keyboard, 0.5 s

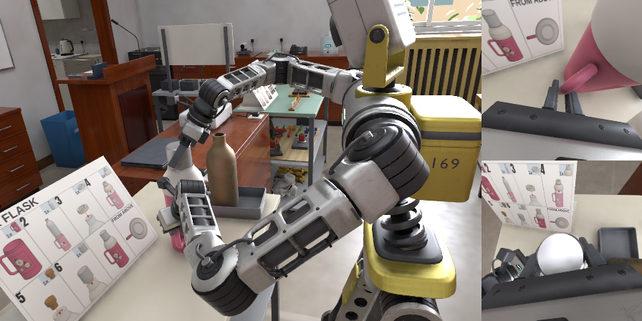R -201 381 915, -58 82 -1, -1 1 100, 66. L -206 550 819, -35 79 51, 83 0 56, 14. Base. Camera 1441, -2 40 92, 100 6 0

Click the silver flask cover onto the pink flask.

R> d4 r6 z22 L> d2 r5 s4 z19
